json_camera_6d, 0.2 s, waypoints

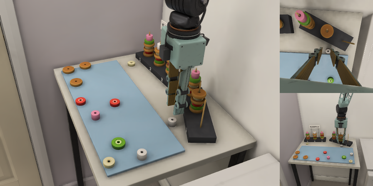R 113 32 955, -2 81 58, 33 56 -76, 39. Camera 659, 2 -81 -58
{"arm": {"position": [0.113, 0.032, 0.955], "rotation": [0.945, -0.177, 0.275, 0.326, 0.558, -0.763], "gripper": 0.039}}

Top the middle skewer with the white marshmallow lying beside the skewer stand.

{"arm": {"position": [0.107, 0.046, 0.951], "rotation": [0.914, -0.223, 0.339, 0.406, 0.541, -0.737], "gripper": 0.039}}
